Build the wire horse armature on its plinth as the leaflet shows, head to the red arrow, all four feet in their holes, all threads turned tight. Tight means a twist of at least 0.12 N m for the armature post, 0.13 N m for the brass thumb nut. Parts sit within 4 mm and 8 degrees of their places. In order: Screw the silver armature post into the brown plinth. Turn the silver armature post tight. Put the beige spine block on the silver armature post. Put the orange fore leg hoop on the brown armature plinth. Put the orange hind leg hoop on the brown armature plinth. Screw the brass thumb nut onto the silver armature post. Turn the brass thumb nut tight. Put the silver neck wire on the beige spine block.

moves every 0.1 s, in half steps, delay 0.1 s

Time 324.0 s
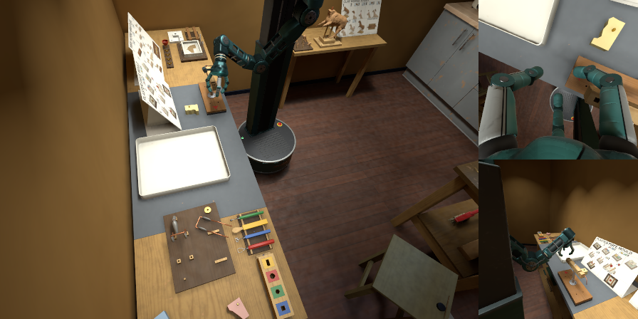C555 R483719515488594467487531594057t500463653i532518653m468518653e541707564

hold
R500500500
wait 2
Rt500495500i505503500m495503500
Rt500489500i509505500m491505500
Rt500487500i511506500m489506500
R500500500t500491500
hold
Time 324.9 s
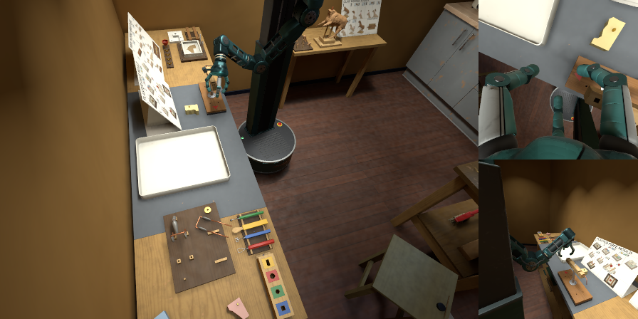C555 R482719515488594468487531594074t500454653i539523653m461522653e541707565

hold
R500500500
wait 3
B501500500
B504500499
B508500497
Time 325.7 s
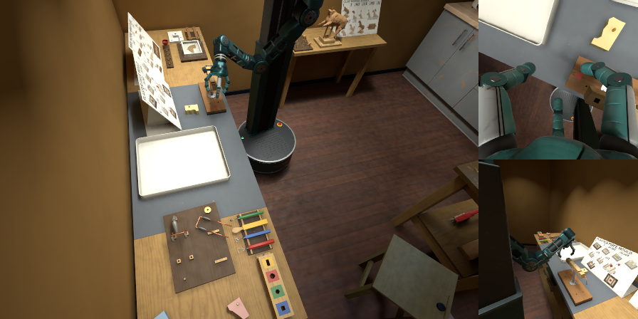C555 R482719515488594468487531594083t500450653i543525653m457525653e541707564

B513500496
B517500496
B522500496
B526500494
B530500493
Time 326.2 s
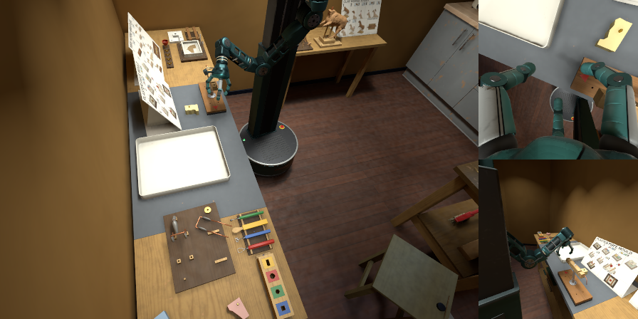C555 R484719511487594468489531594083t500450653i543525653m457525653e544707558

B534500492
B538500490
B541500487
B545500485
B548500484
